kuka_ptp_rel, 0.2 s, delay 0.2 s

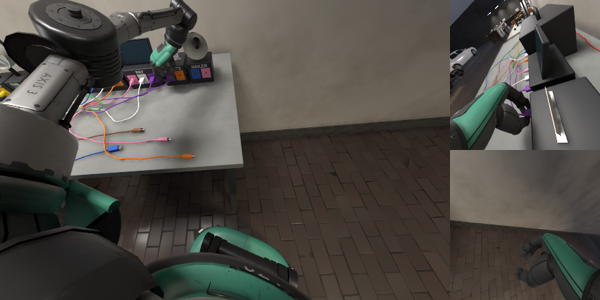R joints 149 84 -83 113 -90 109 -139, 391 -386 361, 1 1 -100, 96 -27 1, 24, tips 15 27 124, 24 66 125, 6 66 125, -10 40 66, -21 39 59. L joints 110 31 -121 37 83 -104 134, 608 474 55, 4 12 -99, 65 -75 -6, 8, tips 8 -35 123, 24 -58 127, 6 -57 126, -10 -43 56, -22 -42 51. Torso joints 176. Base. Head 21 46. Camera 160 29 386, 48 25 -84, 35 -93 -8

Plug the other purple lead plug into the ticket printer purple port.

R: PTP_REL {A1 0.07, A2 0.07, A3 0.06, A4 0.09, A5 0.05, A6 0.08, A7 0.02}
R: GRIP(23.9)
L: PTP_REL {A1 1.73, A2 3.02, A3 0.00, A4 6.15, A5 -0.23, A6 -0.60, A7 2.82}
L: GRIP(0.6)
L: SET_thumb({thumb_x -1.1, thumb_y 1.4, thumb_z 1.4})
L: SET_middle({middle_x 0.5, middle_y -1.9, middle_z 1.6})
L: SET_ring({ring_x 0.1, ring_y 1.2, ring_z 1.1})
SET_base({forward 0.1, left 0.0, turn_left -0.07})
